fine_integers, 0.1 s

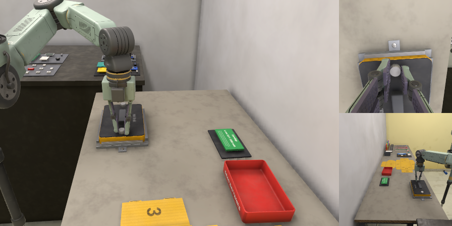R 535 34 61, 0 0 -100, -100 8 0, 18. Base. Camera 566 -630 459, 14 87 -47, 99 -14 3
53517,3417,6098,21340,-23029,-33,1795,0,0,0

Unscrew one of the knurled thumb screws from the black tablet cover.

53516,3415,6098,24767,-19316,36,1441,3,-6,0
